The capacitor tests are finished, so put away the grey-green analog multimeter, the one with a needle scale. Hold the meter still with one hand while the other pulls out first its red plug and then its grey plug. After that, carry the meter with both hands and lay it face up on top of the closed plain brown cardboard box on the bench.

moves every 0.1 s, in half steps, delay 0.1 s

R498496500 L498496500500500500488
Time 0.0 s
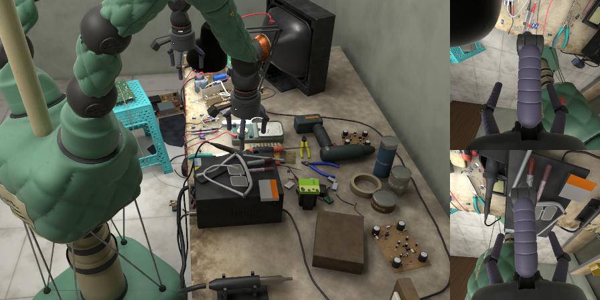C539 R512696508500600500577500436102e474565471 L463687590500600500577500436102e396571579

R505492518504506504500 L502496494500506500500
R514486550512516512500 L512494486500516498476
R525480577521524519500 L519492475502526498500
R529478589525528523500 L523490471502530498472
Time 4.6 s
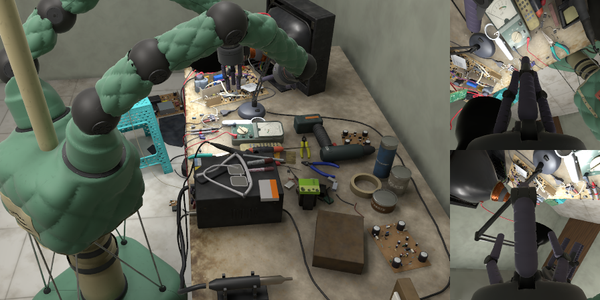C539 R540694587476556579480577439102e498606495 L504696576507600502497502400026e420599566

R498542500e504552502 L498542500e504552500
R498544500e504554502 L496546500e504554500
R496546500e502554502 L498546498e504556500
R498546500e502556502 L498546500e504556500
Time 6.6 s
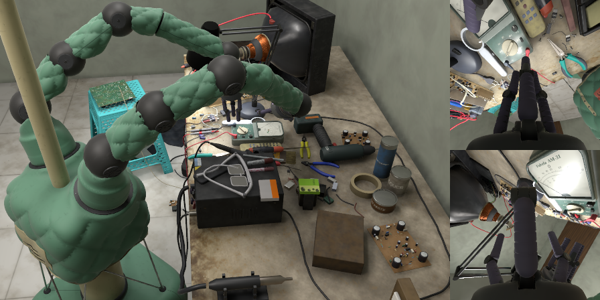C539 R540723587477556579480577439102e498638495 L504725576507600502497502400026e419630566

hold
R500514500 L498510498
R504536504 L500528494
R508556506 L502544492
R512566506 L506550492
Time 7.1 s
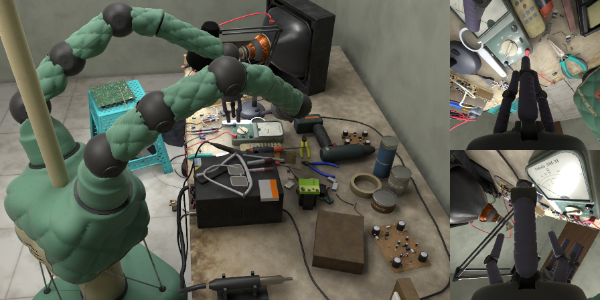C539 R540729588476556579480577439102e499641496 L504729576507600501497502400026e420632566

R512564504 L506550492502498500500
R512564504 L504550492
R508548504 L502538492
R504528504 L498522496
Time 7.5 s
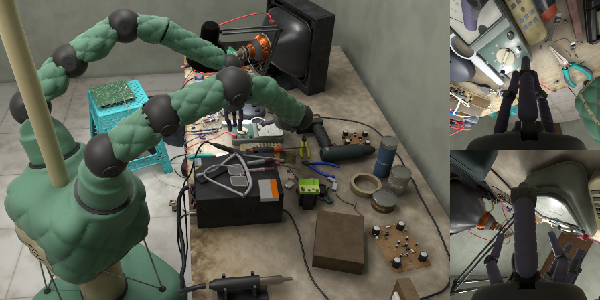C539 R543739588476556579480577439102e503650498 L505737574506600502498502400026e424637566

hold
hold
hold
hold
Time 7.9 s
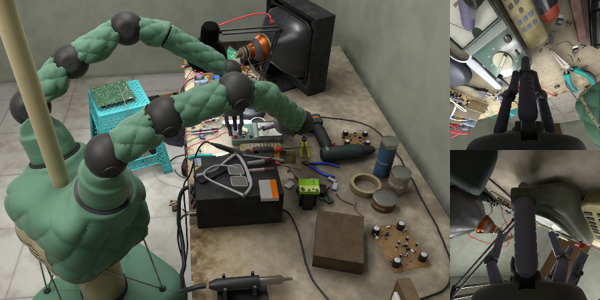C539 R543741589476556579480577439102e503651499 L505739574507600502498503400026e424637566

hold
R498502498
R498508500
R498514500
R498516500
L500498500
hold
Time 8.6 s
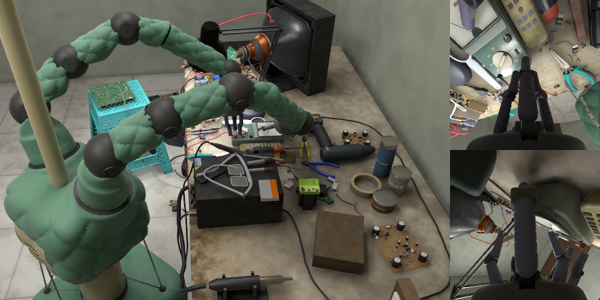C539 R543742589475556579479577439102e504652499 L505739574507600502498503400026e424637566

hold
R498514500502500494500
hold
hold
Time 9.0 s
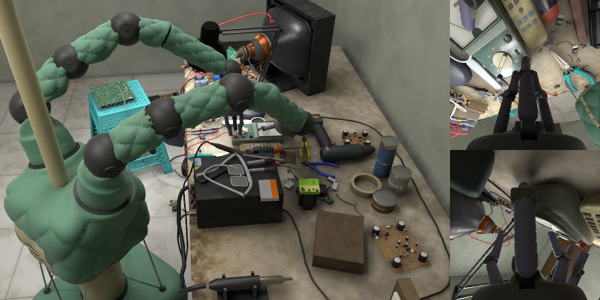C539 R543742589475555579478577440102e504653499 L505739574507600502498503400026e424638566

L498514500
R498516500 L498530500500500500474
L498530500
L498516500
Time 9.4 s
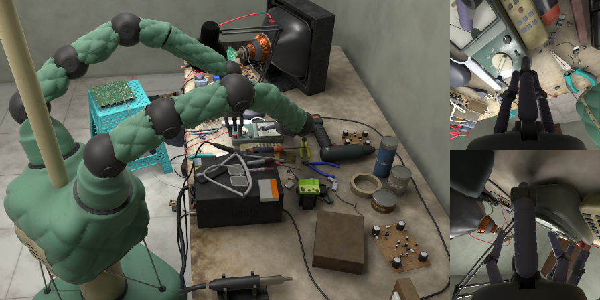C539 R543742589475555580478577440102e504653499 L505742574506600502498503400026e425640566

R498514500
hold
R498512500
hold
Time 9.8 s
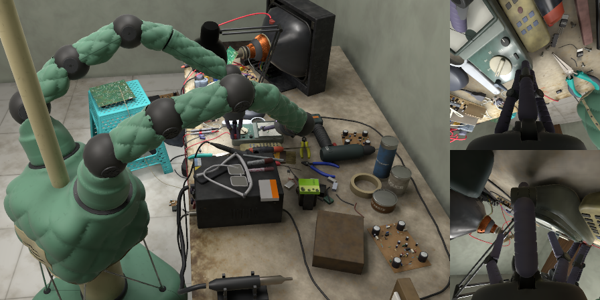C539 R543742589475555580477577440102e504653499 L506744574507600502498503400011e425640566

L496486498
L494474498
L478460499
L458458499
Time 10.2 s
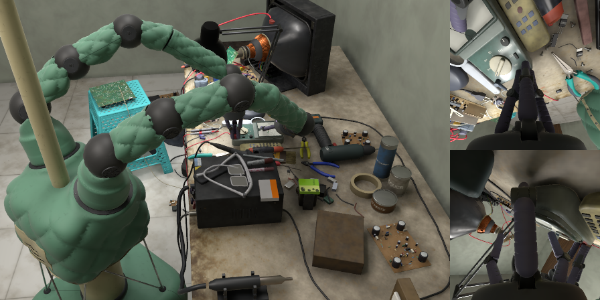C539 R543742589475555580478577440102e504653499 L505742574507600503498503400011e424638566

L432482500
L420510501
L430546500
R498514500 L454564500
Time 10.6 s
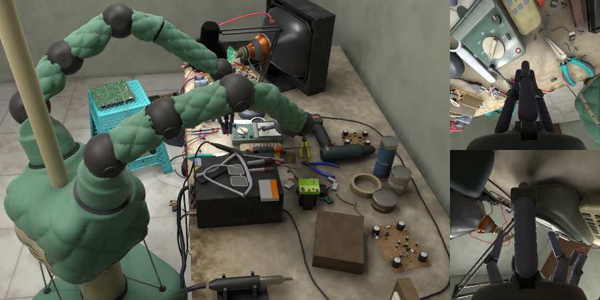C539 R543742589475555580478577440102e504653499 L495740574507600503498503400011e417630568

L478564499
L490550498500500500514
L496526500
hold
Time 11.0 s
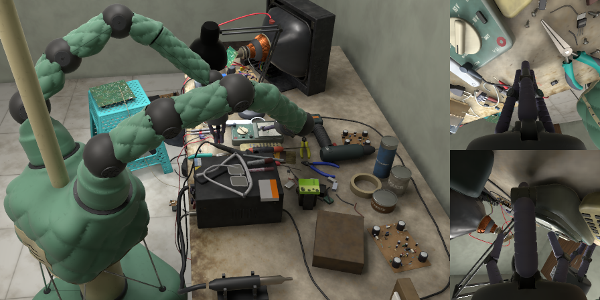C539 R543742589475555580478577440102e504653499 L491750574507600502498502400011e419634570

hold
hold
hold
L500490500
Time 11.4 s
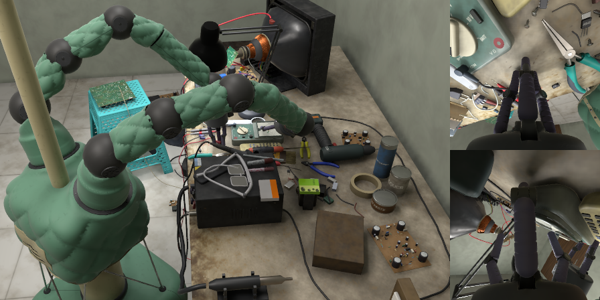C539 R543742589475555580478577440102e504653499 L490751574507600502498503400025e419634570

L500454502
L504414506498498500500
L511408516498486500500
L517432525498474500500
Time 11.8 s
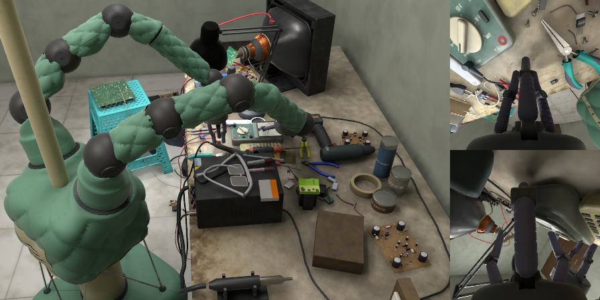C539 R543742589475555580478577440102e504653499 L491740575507600502500502400025e415629569

L523468533498462500500
L527488537498456500500
L531496539498452498500
L531500541498452498500
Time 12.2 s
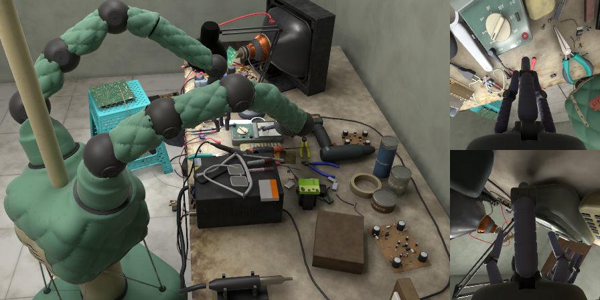C539 R543742589475555580478577440102e504653499 L495737580506600502520501402025e417631570

L531502543498452498500
L531504543496452498500
L533502543498452498500
L531502541498454498500
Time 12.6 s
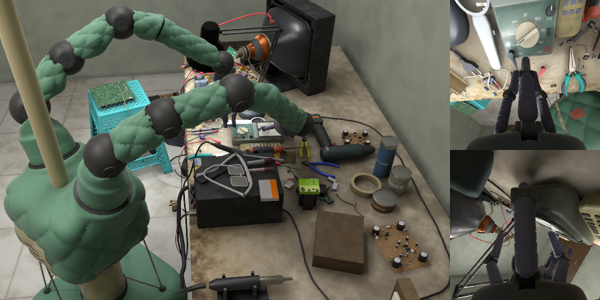C539 R543742589475555580478577440102e504653499 L501738587506600502547499412025e420637573

L523502527498468498500
L511500516
hold
hold
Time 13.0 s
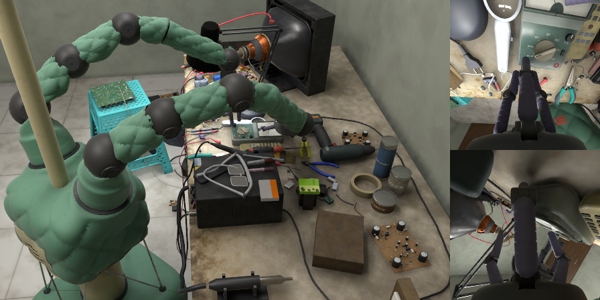C539 R543742589475555580478577440102e504653499 L504738591507600502562498421025e422641574

hold
hold
L500510500
L500520500
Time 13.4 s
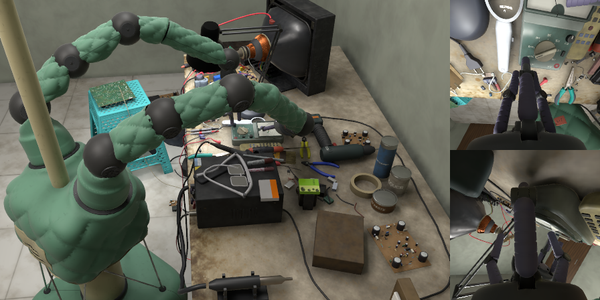C539 R543742589475555580478577440102e504653499 L505739591507600502561498421025e422641574

L500530500
L500530500
L498520500
hold
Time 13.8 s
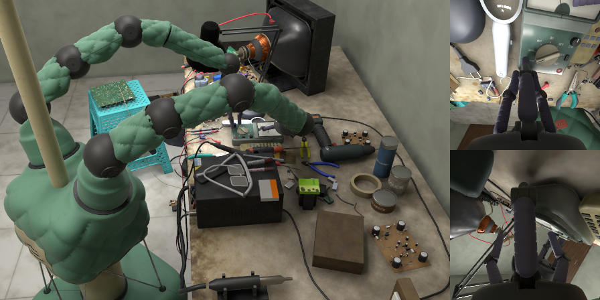C539 R543742589475555580478577440102e504653499 L505743592507600502561498421025e423644574

hold
L498498500500500500475
hold
hold
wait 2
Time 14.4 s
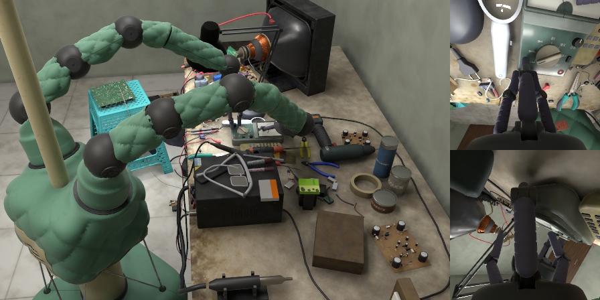C539 R543742589475555580478577440102e504653499 L505744592507600502561498421017e423644574

hold
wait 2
L496496500
L496486500
L494472498
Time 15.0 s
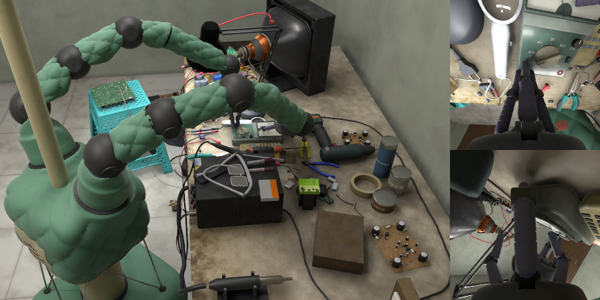C539 R543742589475555580478577440102e504653499 L505744592507600502562498421011e423644574

L480458489
L461458477
L439480464
L425510458
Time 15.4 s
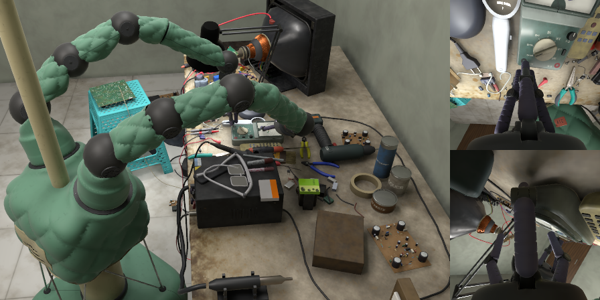C539 R543742589475555580478577440102e504653499 L501738589507600503561498421011e419636573

L435544466
L455566479
L478566493
L490552498500500500514
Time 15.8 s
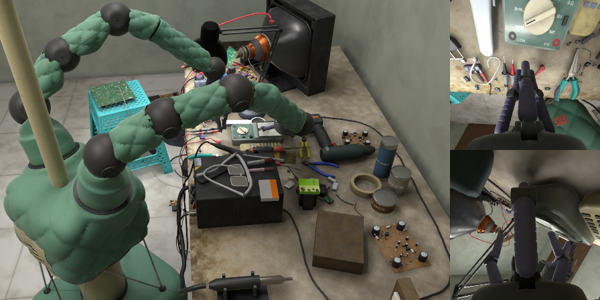C539 R543742589475555580478577440102e504653499 L491747584507600502561498421011e416635574

L496528500
hold
hold
hold
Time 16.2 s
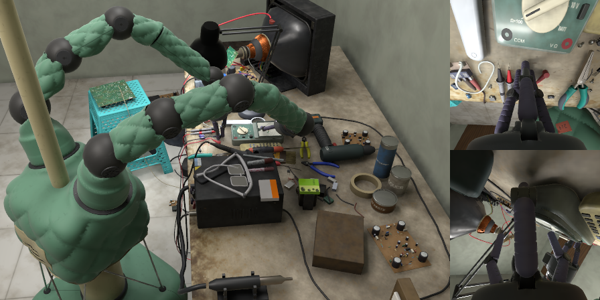C539 R543742589475555580478577440102e504653499 L491751584507600503561498421017e417637574

hold
L498494500
L498476500
L498454500
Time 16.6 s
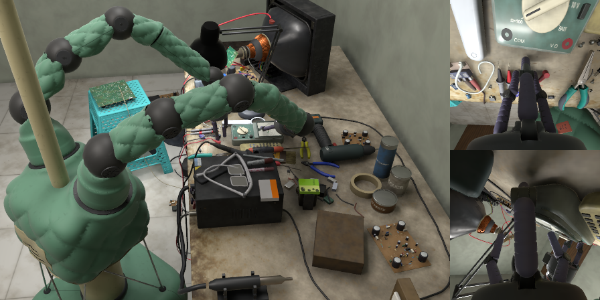C539 R543742589475555580478577440102e504653499 L491751584507600503561498421025e417636574

L498436500
L498436498
L498454500
L498474500
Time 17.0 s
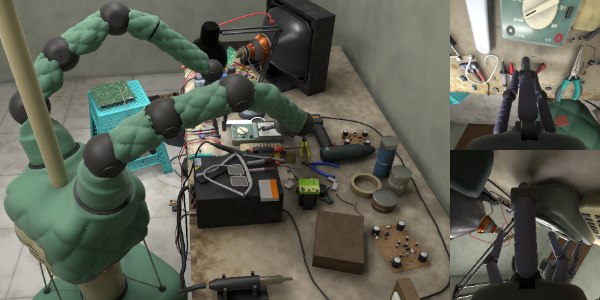C539 R543742589475555580478577440102e504653499 L491741584507600503561498421025e414631573

hold
hold
hold
hold
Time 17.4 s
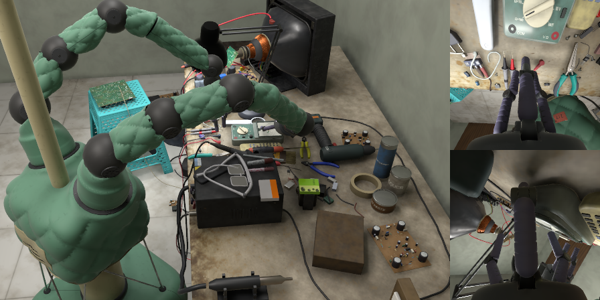C539 R543742589475555580478577440102e504653499 L490740584507600503561498421025e414631573

hold
L500498500
hold
hold
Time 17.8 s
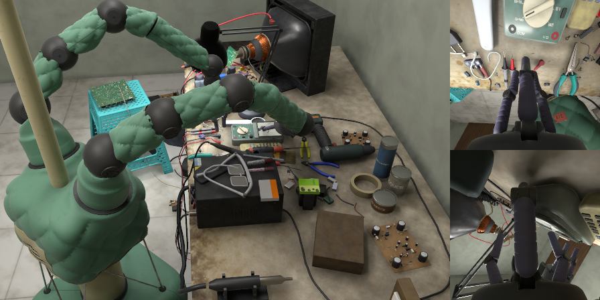C539 R543742589475555580478577440102e504653499 L491740584507600503561498421025e414631573

hold
L500496502502504500500
R498510500 L502490502512528500500
R498508500 L504482500526556497500
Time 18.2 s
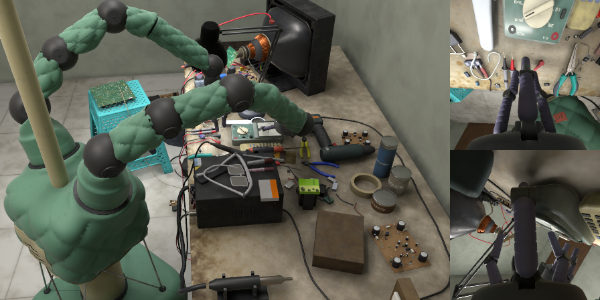C539 R543742589475555580478577440102e504653499 L491740584507600503560498420025e414631573

R498504500 L506476498534576495500
R498502500 L506472498538584493500
R498498500 L506476500538586495500
R498496500 L508478498540588495503
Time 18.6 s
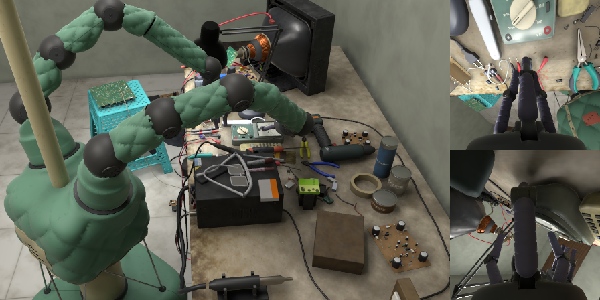C539 R543741589476555580479577440102e504652499 L492736584516597519516517403025e411626568

R498494500 L510482498540588495503
R498492500 L510488496540586493510e486476494
R496490500 L510492498538586493500e486486500
R496488500 L510498498538586493517e488490508
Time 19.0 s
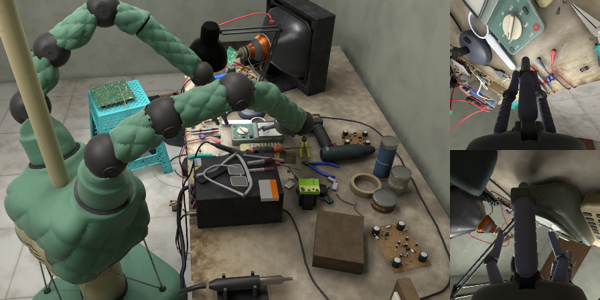C539 R543741589476556580480577440102e503651498 L494734584529591529474536411032e408622567

R498488496498500500500 L512502498538586493500e486502510
R498492494498502502500 L512508496538586495510
R500494492 L514510496538586495500
R500496490498502504500 L514512496540586493510
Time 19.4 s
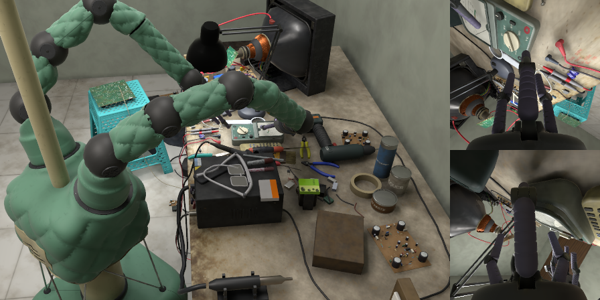C539 R543740588477556579479577439102e503650498 L497735583549583528434556449052e406622568

R500496490498502504500 L514512496538586493500
R500494490498502504500 L512514496538584493503
R500494492498502504500 L512522496528566495500
R500494492498502504500 L512532498520544497500
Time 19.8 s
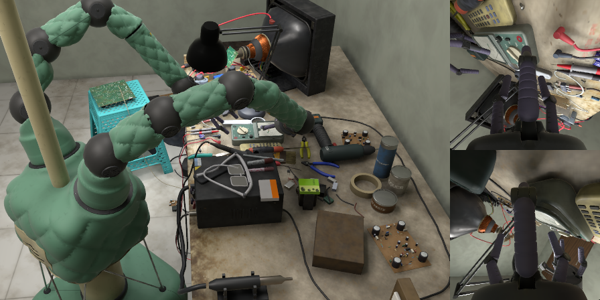C539 R543740586476556579476576439102e503650497 L499738583563576518423564497062e402627572

R500496492498502504500 L514542500510522498500
R500496490498502502500 L512544500
R498496494498502502500 L506532500
L502514500
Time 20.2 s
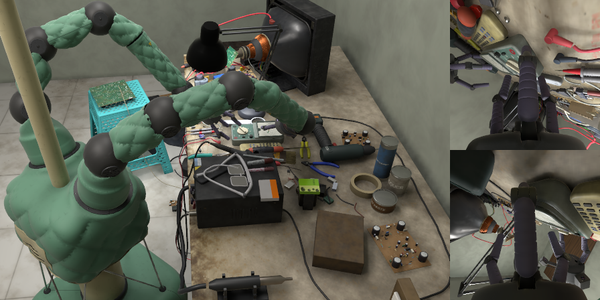C539 R544740585476557579474574438102e503649496 L502745583565575515424564508062e404634572

hold
hold
hold
R496496496502500498500 L500496498
R494498492 L502494498498500500500
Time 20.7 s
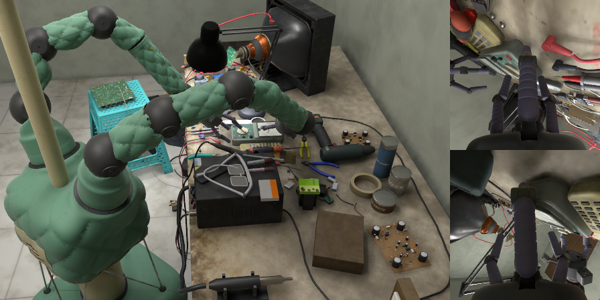C539 R544740585476557579474574438102e503649496 L502746583565574515424565508062e404635572

R490498492 L506494498
R484496497502502500500 L510496498
R482496501 L514498498
R480496503 L514496498
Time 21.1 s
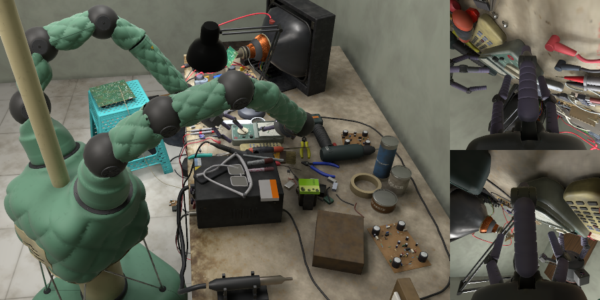C539 R542740584477556579474575439102e503648495 L503746582565575514424565507063e405635572

R480488503 L514486500
R480478503 L512474498
R476464497500492504500 L510456490500496496500
R474454493500488506500 L505442482502494496500
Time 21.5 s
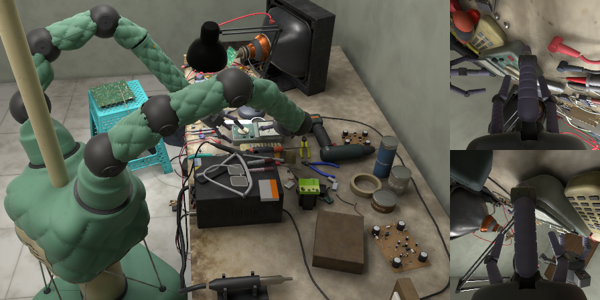C539 R542737584479557580475576439102e502645494 L503744581564576515423563506064e406633572

R474462493 L505450482502494496500
hold
hold
hold
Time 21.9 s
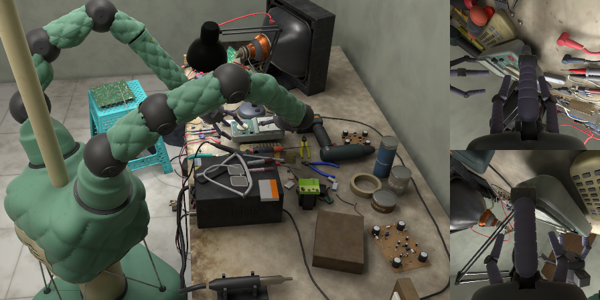C539 R541732582476557579478576439102e501642493 L503740579563576517423563504064e405628570

hold
hold
R475474483502498508500 L506460486500504494500
R469446463504498510500 L499434472500506494500
R466422445504498512500 L495410458502510494500
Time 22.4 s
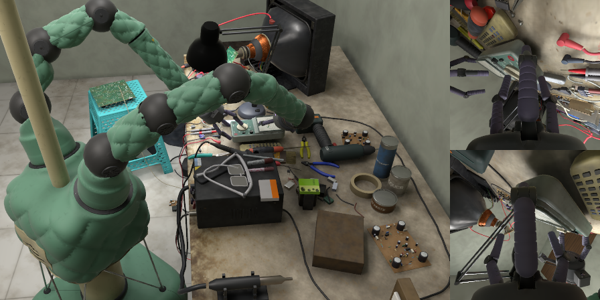C539 R541730581475556579478576439102e499639491 L502738578563576516423563504064e404626569

R464416437506498512500 L492406452502510496500
R466422435506498512500 L496410450502512496500
R468424433506496514500 L496412450500512496500
R468424431508496514500 L498414450500514496500
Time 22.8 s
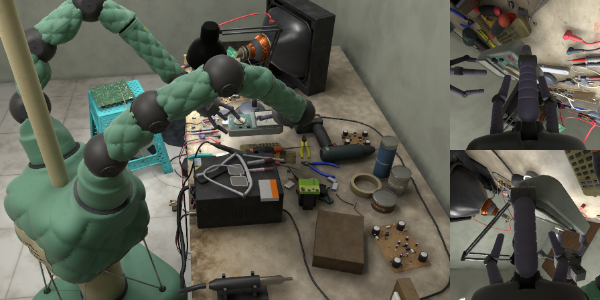C539 R538716570474553581476577441102e494629482 L499725570564576514423563508064e398615565

R470426429508494512500 L500416448500514496500
R470430425510494510500 L502418448500514496500
R471432423512492508500 L504420446500514494500
R471436419514490506500 L506422444500516494500
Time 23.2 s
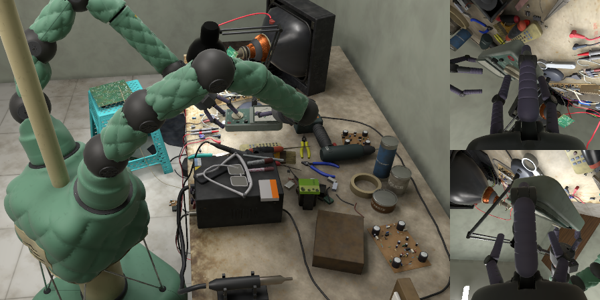C539 R536703556472548583475580445102e489622474 L497712560565576508424563514064e393607561

R471440417514490504500 L508428444500516494500
R473448413516490501500 L512434440500518496500
R473454409516492497500 L512440436498518496500
R473462405518494493500 L516444433498518494500
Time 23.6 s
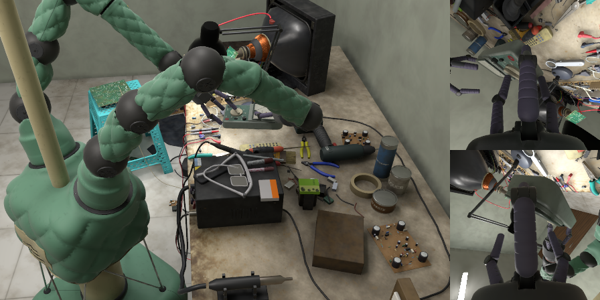C539 R534694541470542586480585451102e484618466 L497702550565576502425563521064e389602557

R473468405518494491500 L516450429498518494500
R475476403518496487500 L520454429500520494500
R477484403517496483500 L524460427500520494500
R479494403519500477500 L528468427498520494500
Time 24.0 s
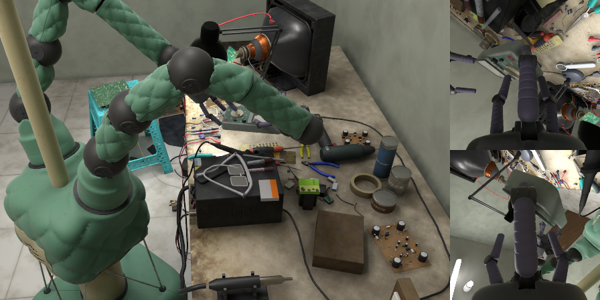C539 R533690526473537589488590458102e478614458 L498697540565576496427563528064e388600553

R481502403521502473500 L532474427498520494500
R485508406521506469500 L536478429498522494500
R487510410521508467497 L540482431498522492500
R489512418519510467500 L540484433498520492500
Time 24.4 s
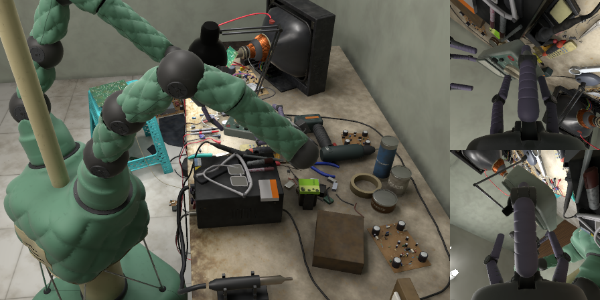C539 R532690509484532593504595468102e474613452 L501695529563577488431562537064e391601549

R489514422517510467496 L540486435498520492500
R492514430515512465500 L540486437498518494500
R494516436513514466500 L538488439498518492500
R496516444511516466500 L538488443498516492500
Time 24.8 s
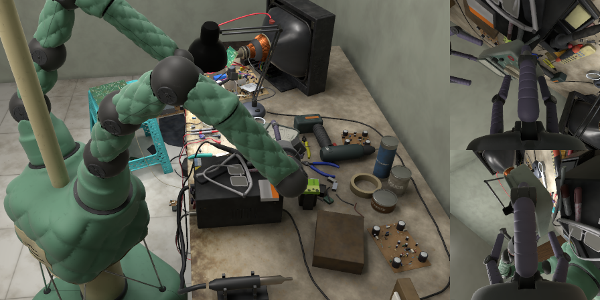C539 R534693493502525597525594475102e472614447 L507695517561577480436562545064e396603546

R498516450509520468500 L536488445498514492500
R500514454507524470490 L536490445498514494500
R504512454507526472500 L538488445496514494500
R504510454507528476489 L540488443496514492500
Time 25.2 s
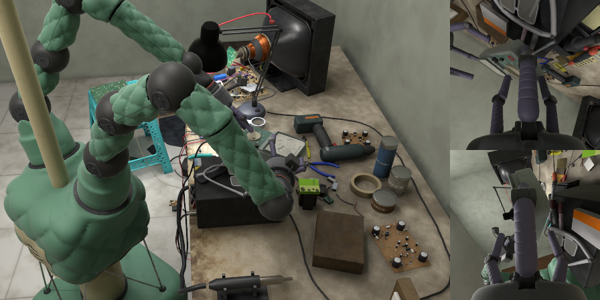C539 R536695484520520596537589474096e470615444 L510695511559577476440562550064e401605543

R511510456507530480483 L542488443496514492500
R511510458509532482500 L544490441498514492500
R513510462509534484487 L546490440496514492500
R517508459510534486500 L548494438496516492500
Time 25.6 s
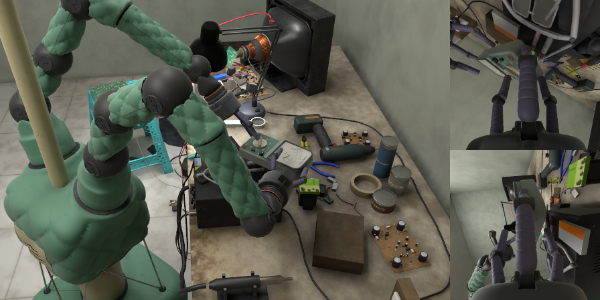C539 R541697473546511588542584467078e469617441 L516696502556577470445562556064e406608539

R519510459510532488486 L550494436496516492500
R523510455508532490500 L552494438496516492500
R523512457508528490486 L552496438496516492500
R523510457506524492500 L552498440494514492500
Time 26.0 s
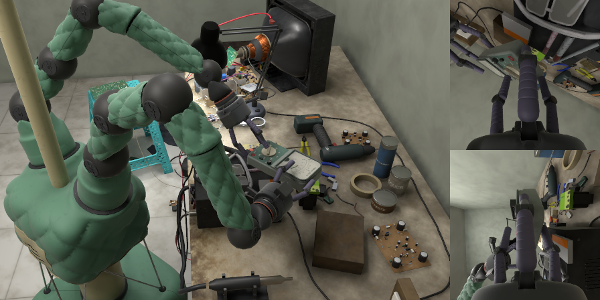C539 R547699463566503575540583461062e470619438 L523697494554577466449562560064e412613535

R521512461506518494486 L550498442494514492500
R519512461504514496500 L548500444494514492500
R517512465504508498500 L544500449496512494500
R507506480504504500500 L533502459496508494500
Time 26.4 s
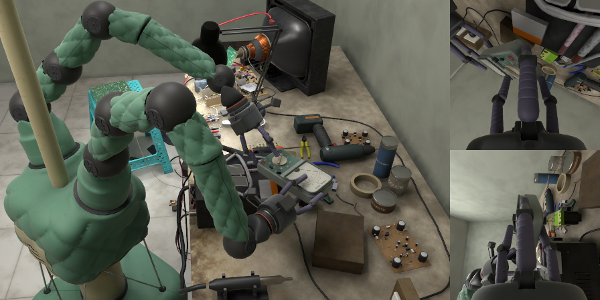C539 R552701454575500566538582457056e472623436 L530698488552576461455563564064e419619532

R500502494
L509494482494502494500
hold
Le508518492
